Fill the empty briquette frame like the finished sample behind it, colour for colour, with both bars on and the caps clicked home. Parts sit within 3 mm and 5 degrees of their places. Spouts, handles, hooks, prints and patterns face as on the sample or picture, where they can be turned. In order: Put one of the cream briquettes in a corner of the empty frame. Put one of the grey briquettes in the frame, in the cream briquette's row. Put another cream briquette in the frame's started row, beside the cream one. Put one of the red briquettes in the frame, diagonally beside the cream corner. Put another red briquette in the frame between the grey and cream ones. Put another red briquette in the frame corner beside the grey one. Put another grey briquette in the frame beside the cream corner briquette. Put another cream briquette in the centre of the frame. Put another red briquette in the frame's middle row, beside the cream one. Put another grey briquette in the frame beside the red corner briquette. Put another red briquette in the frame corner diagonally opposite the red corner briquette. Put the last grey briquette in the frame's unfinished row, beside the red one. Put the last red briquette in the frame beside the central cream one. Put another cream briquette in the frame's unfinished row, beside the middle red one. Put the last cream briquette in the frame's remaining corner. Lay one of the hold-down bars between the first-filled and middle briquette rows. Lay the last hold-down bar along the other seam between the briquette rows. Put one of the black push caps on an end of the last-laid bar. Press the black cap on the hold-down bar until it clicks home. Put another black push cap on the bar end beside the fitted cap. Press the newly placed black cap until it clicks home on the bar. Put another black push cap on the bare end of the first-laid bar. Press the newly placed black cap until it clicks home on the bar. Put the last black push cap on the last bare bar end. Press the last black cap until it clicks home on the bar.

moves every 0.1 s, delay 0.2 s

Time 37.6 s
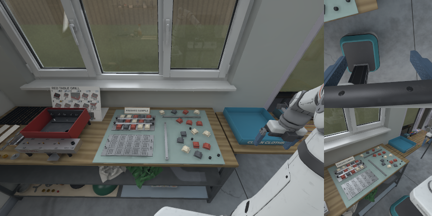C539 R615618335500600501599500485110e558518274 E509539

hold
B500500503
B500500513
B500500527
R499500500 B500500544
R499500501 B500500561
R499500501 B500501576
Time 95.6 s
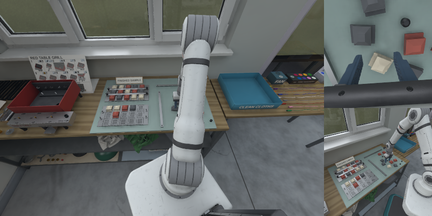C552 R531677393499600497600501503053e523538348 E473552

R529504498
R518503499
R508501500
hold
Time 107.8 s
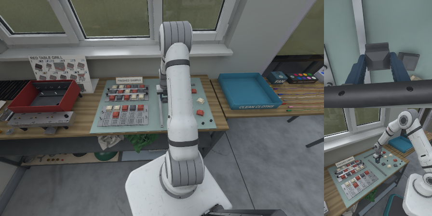C552 R495675408500600500599500511039e502543352 E473552

R444496486
R444496486
R444497486500501501500
R445498487
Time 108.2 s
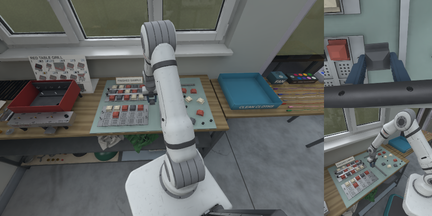C552 R475674403501600500600499510039e493542349 E473552

R445500487500501501500
R444501487500501500500
R444501486500501500500
R444502486500501500500
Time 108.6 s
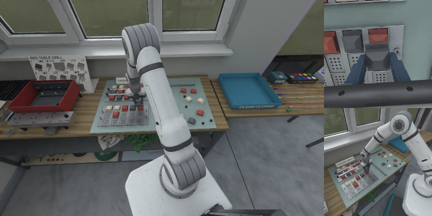C552 R449673396500600500600500509039e477544344 E473552

R445503486
R445505487500501501500
R445506487
R446506487500501501500
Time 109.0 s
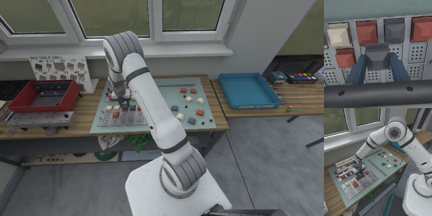C552 R426674390501600500600499507039e464549340 E473552

R451506488
R459506490500501500500
R471504493
R482502496
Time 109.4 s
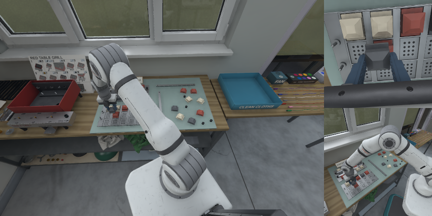C552 R405677385500600500600500506039e454557337 E473552

R492501498
hold
R500499500
hold
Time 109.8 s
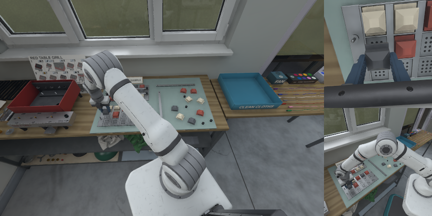C552 R398678383500600500600500505039e451559337 E473552

hold
hold
R500504500
R500508499
R500514499
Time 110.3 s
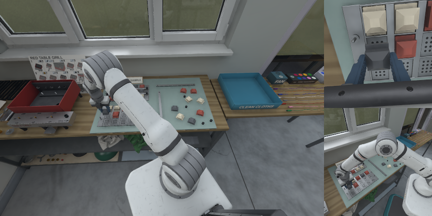C552 R398678383500600500600500505039e451560337 E473552

R500517499
R501517500
R500513500
R500508500
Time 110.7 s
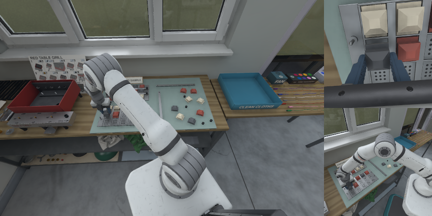C552 R398684383500600500600500505039e449563338 E473552

R500505500
hold
R501501500500500500510
R501500500500500500508
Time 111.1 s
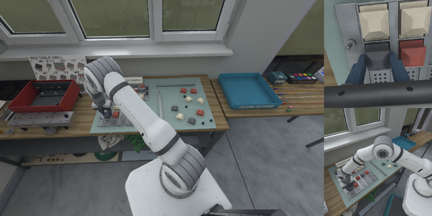C552 R398687383500600500600500505039e448565339 E473552

hold
hold
hold
hold
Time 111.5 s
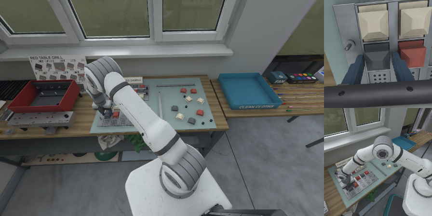C552 R398688383500600500600500505047e449565339 E473552

R500495499
R501489499
R509481499500498500500
R521477500500495500500
R537480500500492500500
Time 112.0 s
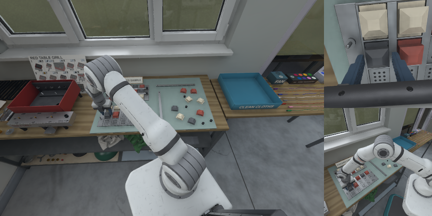C552 R399685383500600500600500506047e449564338 E473552

R548486498500489500500
R554492498500488500500
R555494498500487500506
R556495498500487500500
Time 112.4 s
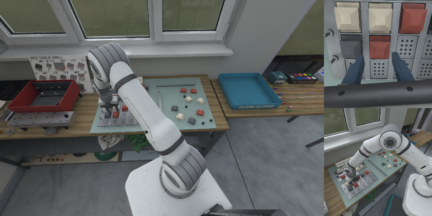C552 R417678383500600500598500520047e460550338 E473552

R556495498499487500500
R556496498499488500500
R556496498500488499500
R556496498500487499500
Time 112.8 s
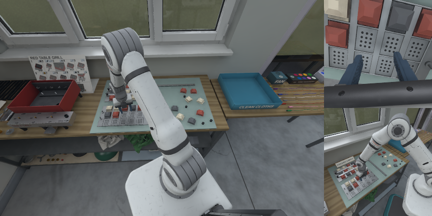C552 R437676383499600500593501536053e469544339 E473552

R555496498500487499500
R555498499500487500500
R556499499500487500500
R556499498500488500500
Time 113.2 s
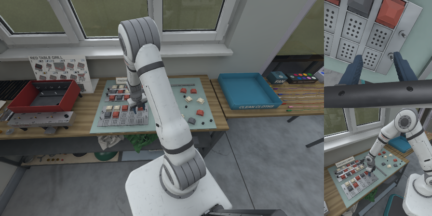C552 R463675382499600500584500554053e485536340 E473552

R556500498500488499500
R555501498500487499500
R555503498500487499500
R556504498500487500500
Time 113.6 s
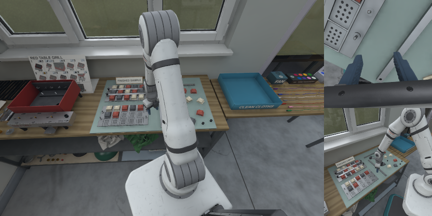C552 R486675382499600500573500568053e498533341 E473552

R556505498500487500500
R555505498500487500500
R554506498500488499500
R548506499500489499500
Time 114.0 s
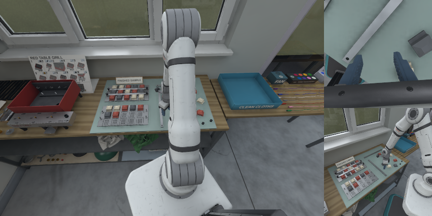C552 R506676381499600500561500579053e509533343 E473552

R540506499500491499500
R528504499500493499500
R518502499500496500500
R508501500500498500500
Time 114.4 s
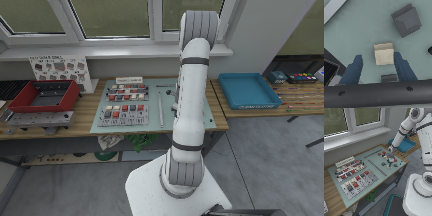C552 R525679381500600500549500587053e521535345 E473552

hold
hold
hold
R501503501
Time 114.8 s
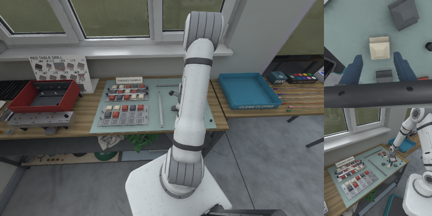C552 R528679381500600500546500589053e524535345 E473552

R501507503
R501514503
R501518502
R501518500
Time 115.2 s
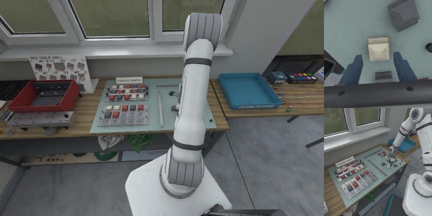C552 R529682382500600500546500589053e525538347 E473552

R500515500
R500510500
R500506500
hold
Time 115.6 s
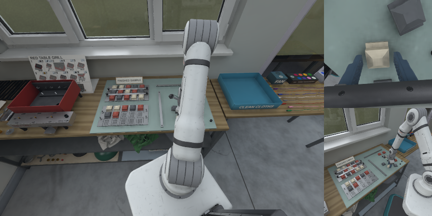C552 R529689382500600500546500589053e525542352 E473552

R500501499
R500500500500500500478
R500500500
R500500500
hold
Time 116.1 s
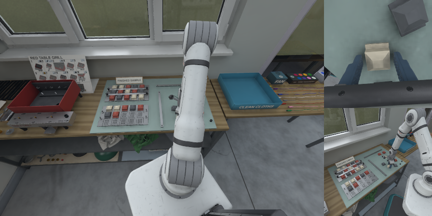C552 R529689382500600500546500589053e526543353 E473552

hold
hold
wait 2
R500495500
R499489500
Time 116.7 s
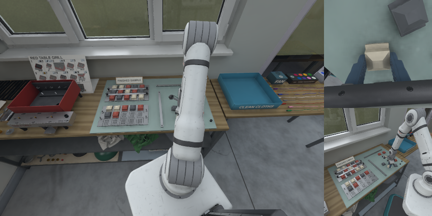C552 R529690382500600500546500589039e526543353 E473552

R495478500500501500500
R489472500500504500500
R473473501500508500500
R458480502500512500500
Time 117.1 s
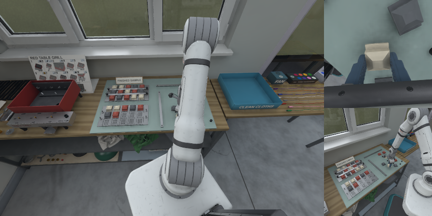C552 R527682382500600500549500587039e523537347 E473552

R448488503500515500500
R446493502500516500500
R446495502500516500500
R445496502500516501500
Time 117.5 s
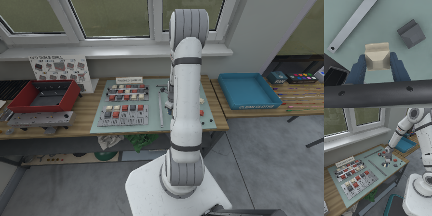C552 R507676382500600500565500576039e511533343 E473552

R445497503500516501500
R446497503500516501500
R446498502500516500500
R445499502500516500500
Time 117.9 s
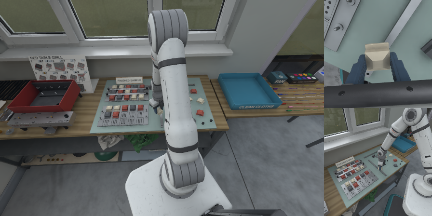C552 R485675383500600500580500560039e497534342 E473552

R445500503501516501500
R445501503501516501500
R446502502500516501500
R446503502500516501500
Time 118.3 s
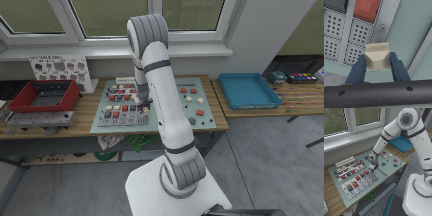C552 R462674384500600501592500540039e484537340 E473552

R446505503500516501500
R447506503500516500500
R453506502500514500500
R461505501500511501500
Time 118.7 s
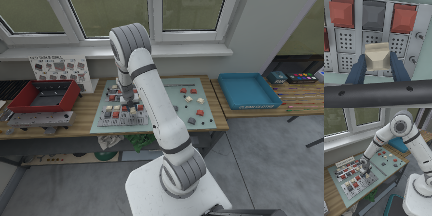C552 R440676385500600501598500518039e472543340 E473552

R474503501500508501500
R484502500500505501500
R493501500
hold
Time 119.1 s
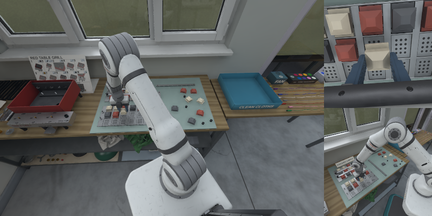C552 R428678385499600500600501506039e466548340 E473552

hold
R500499500
R500500500
R500503500
R501508500
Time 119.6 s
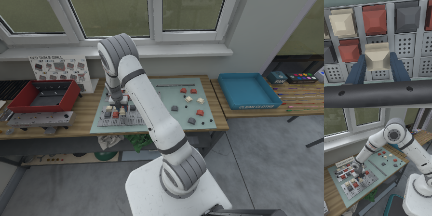C552 R427678385499600500600501505039e465548340 E473552

R500514500
R500517500
R500516500
R501513500
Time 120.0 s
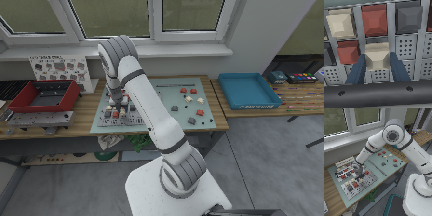C552 R427682385499600500600501505039e464551342 E473552

R501509499
R500505500
R500502500
R500501500500500500510
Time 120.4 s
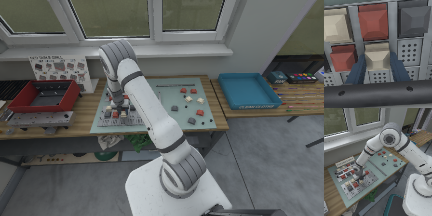C552 R427687385499600500600501505039e463554343 E473552

R500500500500500500508
R500500500
hold
hold
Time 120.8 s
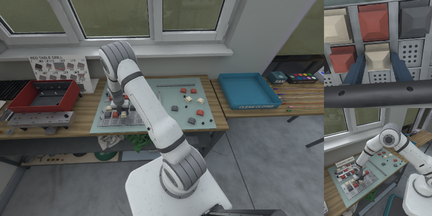C552 R427688385499600500600501505049e462554343 E473552

hold
R500495499
R502489500
R509481504500498500500
R518476510500495500500
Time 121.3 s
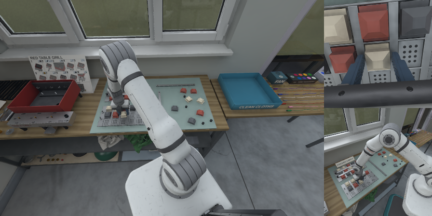C552 R427687385499600500600501505047e463553342 E473552

R531479517500490499500
R541486523500486499500
R548492525500485500500
R549495526500485500506
